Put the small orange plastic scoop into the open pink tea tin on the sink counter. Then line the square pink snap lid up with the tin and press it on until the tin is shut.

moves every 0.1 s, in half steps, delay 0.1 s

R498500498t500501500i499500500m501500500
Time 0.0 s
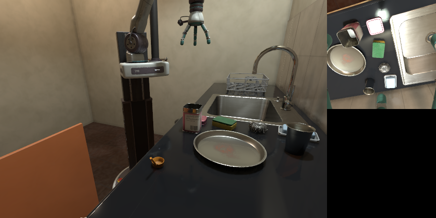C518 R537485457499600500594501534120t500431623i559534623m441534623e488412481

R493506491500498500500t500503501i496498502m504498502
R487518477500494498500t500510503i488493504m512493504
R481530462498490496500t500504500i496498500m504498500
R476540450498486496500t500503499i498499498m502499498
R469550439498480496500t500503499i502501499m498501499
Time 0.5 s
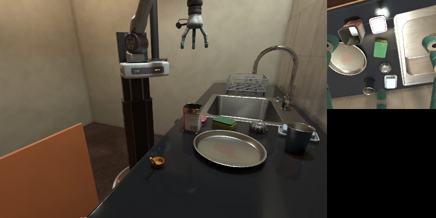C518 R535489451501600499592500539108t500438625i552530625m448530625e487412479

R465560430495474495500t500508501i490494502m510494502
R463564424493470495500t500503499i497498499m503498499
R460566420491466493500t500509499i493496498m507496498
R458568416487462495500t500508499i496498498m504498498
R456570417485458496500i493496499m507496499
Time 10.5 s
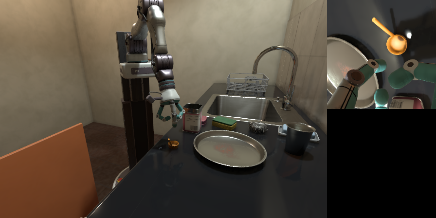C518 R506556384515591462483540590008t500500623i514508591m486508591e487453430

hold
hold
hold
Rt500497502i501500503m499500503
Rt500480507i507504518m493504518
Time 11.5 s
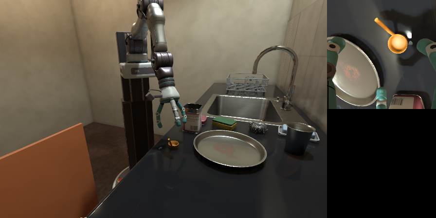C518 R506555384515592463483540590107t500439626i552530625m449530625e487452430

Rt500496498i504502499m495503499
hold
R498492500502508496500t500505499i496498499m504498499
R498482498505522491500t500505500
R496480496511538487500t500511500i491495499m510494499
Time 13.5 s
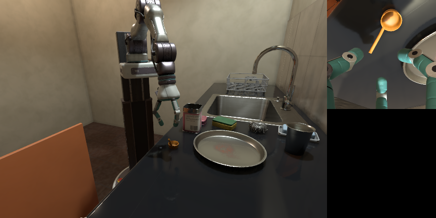C518 R503552377507598481599491486045t500470623i525514623m475514623e485456428

R493500493511570491500t500505500i495497500m505497500
R493500493511570491500i496498499m503498499
R493500493511570493500t500507498i489494496m511494496
R495502493511570493500t500501500i499499500m501499500
R495504491509572493500t500505498i495497498m506497498
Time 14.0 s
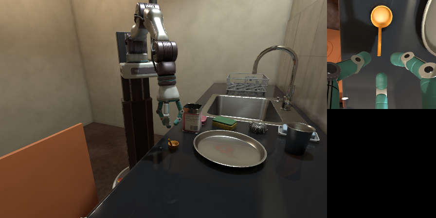C518 R502552375504599488570489429024t500480622i515509622m484509622e485461426

R493506491509572495500t500498501i504502502m497502502
R493508493507562495500i503502501
R493514493506546497500t500498501
R495512495504528498500
R496506498502514500500
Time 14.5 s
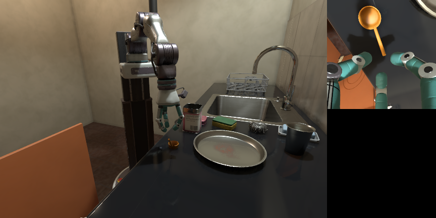C518 R501555373502600493523493403027t500479623i517510623m483510623e484468424

hold
R498500500
hold
hold
hold
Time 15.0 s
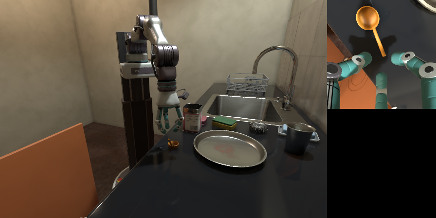C518 R501556372502600494520494402028t500479623i518510623m483510623e484471424

R496512500t500502499i497498499m504498498
R496524498t500506498i492495497m509495496
R496534496t500502500i497498499m504498499
R496536498t500505498i493496497m507496497
R496530498t500498501i503502502m496503502
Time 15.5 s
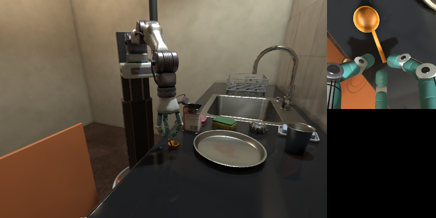C518 R501561372502600494520494402018t500483622i513508621m488507621e484476424

R498522500
R498512500
Rt500499501
hold
Rt500504500i495497500m504498500
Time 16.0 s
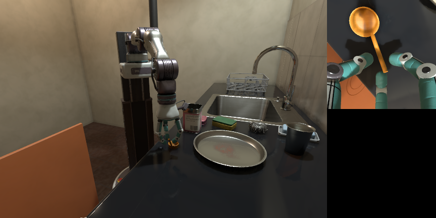C518 R501566372502600494520494402024t500481623i516509623m484509623e484481423

Rt500505500i495497500
Rt500505500
Rt500505500i495497500m504498500
Rt500505500i495497500m504498500
Rt500505500i495497500m504498500
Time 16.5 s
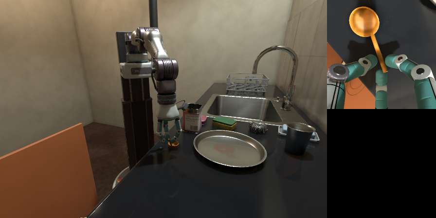C518 R501566372502600494520494402012t500488623i510506624m489507623e484481423

Rt500505500i495497499m504498500
Rt500505500m504497500
Rt500502498i495497497m504498498
Rt500506496i490494494m509495494
Rt500510493i484491489m514492490
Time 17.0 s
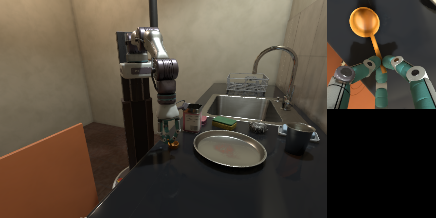C518 R501566372502600494520494402005t500491623i507504624m491505624e484481423

hold
hold
hold
R498480502498498500500
R500458504498496500500t500508496
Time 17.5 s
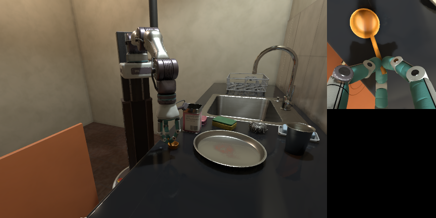C518 R501565372502600494520494402002t500493622i506504623m493504622e484481423

R506440513498488500500
R513428525496476500500
R520414536494464501500
R525406543492454501500t500509495m511494493
R532408553492446501500
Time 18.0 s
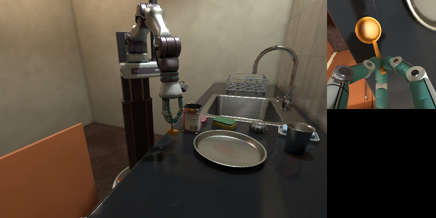C518 R505547377504599490540489409002t500492622i506504623m493504622e486461427

R540416564490440503500
R551432577490440503500
R558450584490442501500
R560470585492450501500
R558484586494458501500
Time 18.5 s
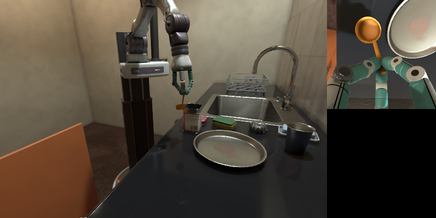C518 R518529395509598484580483442002t500492622i506504623m493504622e490437441

R551494577498472498500
R544498563500484498500
R534500546
R524502535502498498500
R513502521
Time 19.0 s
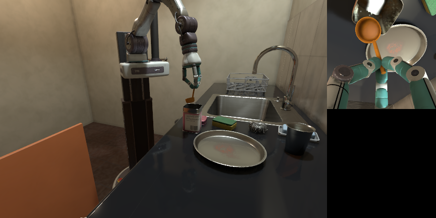C518 R529528411513598484589481458002t500492622i506504623m493504622e496430451

hold
Ri485490489m511495493
R498498500
R498500502
R502508514498500496500i486490490m511495494
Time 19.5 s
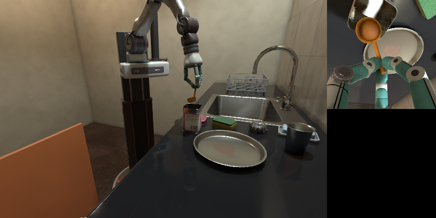C518 R531528413513598484589481458002t500492622i506504623m493504622e497430452

R503520524493500493500i486490490m511495494
R502538520i486490489m511495494
R499556508498500496500i486490490m511495494
R498568502i486490490m511495494
R498570500t501509495i486490490m511495494
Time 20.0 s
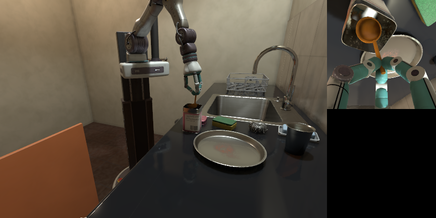C518 R532538416517597481588476459002t500492622i506503623m493504622e500433451

R498562500t501509495i486490490m511495493
R496554500t501509495i486490490m511495493
R496540500t501509495i486490490m511495493
R496528500t500507496i489492492m508496495
R498514500t500502499i496497498m503499499
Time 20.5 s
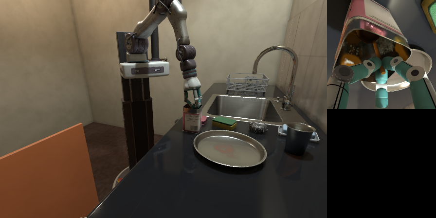C518 R532552416517597481588476459002t500492622i506503623m493504622e505444446

Rt500499500i501501500m499501500
R496498500t500497500i503502500m497502500
Rt500497500
hold
Rt500498500i503502500
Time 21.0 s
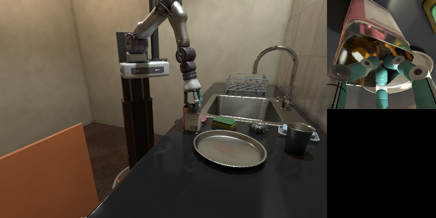C518 R532553416517597481588476459008t500489622i509505623m491505622e505446445

Rm499501501
Rt500498501
Rm499501501
hold
hold
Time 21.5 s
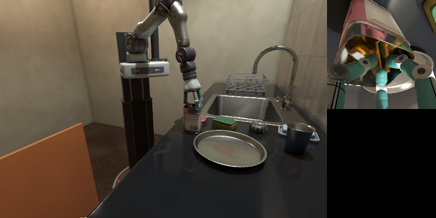C518 R532553416517597481588476459013t500487623i511506623m489506623e505446445

R496482500
R498462502t500495500i505503500m495503500
R504450514504498502500t500484500i514508500m486508500
R510452531509498505500t500495500i505503500m495503500
R523470558515498510500t500487499i512507500m488507500
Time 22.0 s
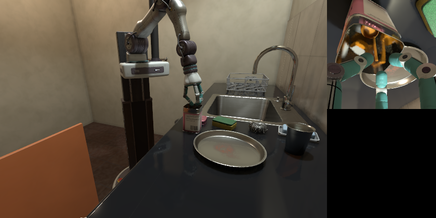C518 R533546418516597483589478459029t500478624i518510623m482510623e504441448

R534492581520498514500t500496499i504502500m495503500
R539514590520500518500t500484500i514508500m486508500
R539532588518500520500t500496500i504503500m495503500
R528556565512498515500t500486500i513507500m487507500
R515574539505498507500t500479500i519511500m481511500
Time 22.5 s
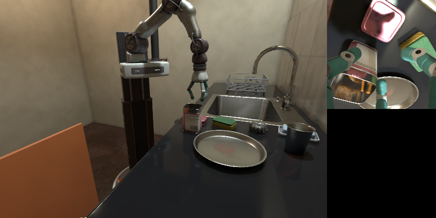C518 R542548439502600499591498458054t500466623i529517623m471517623e513441457

R504574516502500502500t500475500i524514500m476514500
R500564504
R498550500t500490499
R498536500
R498518500
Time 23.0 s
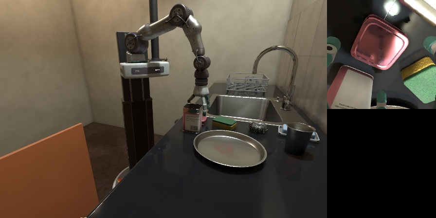C518 R543565442500600500591500458108t500440623i553530624m447531623e520456456

R498506500t500499500
hold
hold
R498510500t500502500i499500500m501500500
R498522498500502500500t500508502i493496502m508495502
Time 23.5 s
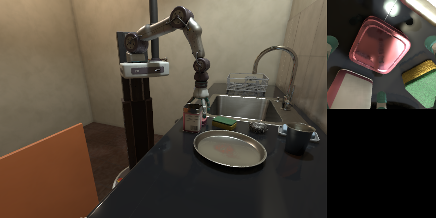C518 R543567442500600500591500458110t500438623i553531623m446531623e521458456

R498530498t500503500i498499500m503498500
R496532500t500508501i490494502m510494502
R496528500t500498499i501501499m498501499
R498520500t500504501i493496501m507496501
R498510500t500496499i504502498m496503498
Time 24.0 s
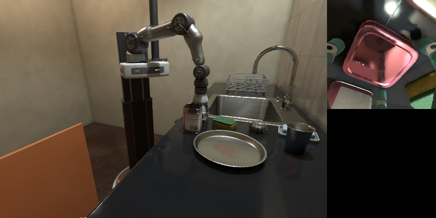C518 R542575442500600500590501457097t500444624i547527625m453527624e522464455

hold
hold
Rt500506500i497498500m504498500
Rt500514500i490494500m511494500
hold
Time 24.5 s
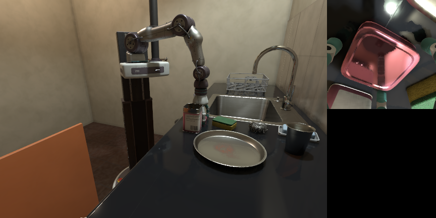C518 R543576442500600500590500457097t500445623i548528623m452528623e522466454

Rt500509500i490494500m510494500
Rt500499500i494497500m506496500
Rt500510500i480488498m520488498
Rt500522498i467481493m533481493
Rt500526496i464479490m536479490
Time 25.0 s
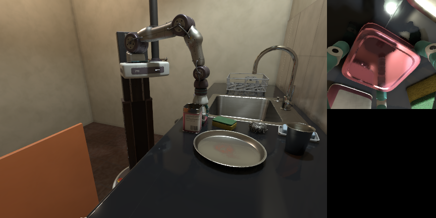C518 R543576442500600500590500457085t500452623i543525623m458524623e522466454

hold
hold
Rt500524497
hold
hold
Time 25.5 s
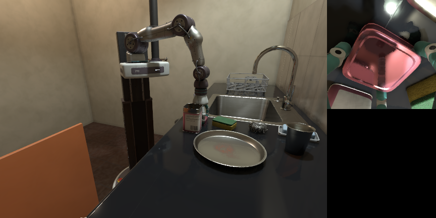C518 R543576442500600500590500457083t500453623i542524623m458524623e522466454

R498480500
R498458500
R498438500
R496426502
R496410502
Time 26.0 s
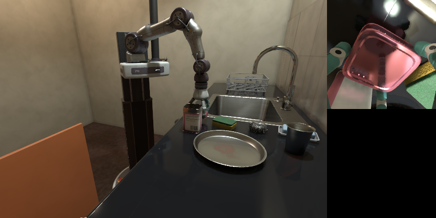C518 R543566442500600500590500457083t500453623i542524623m458524623e521459455

R496400496
R487404475
R478418450
R469452427
R466484413
